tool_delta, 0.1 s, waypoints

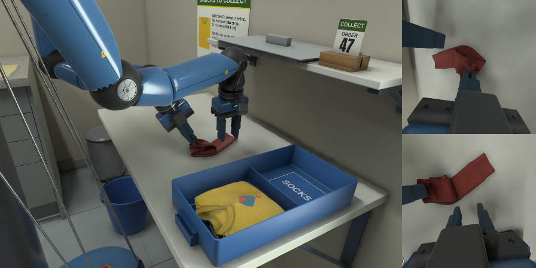R 85 367 753, 1 99 14, 90 -7 43, 37. L -28 386 766, 47 86 19, -77 50 -38, 4. Base. Camera 1257, 1 44 90, 100 -1 0

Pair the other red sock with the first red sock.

R520507510498498485497 L501502498500501500498 B500500500
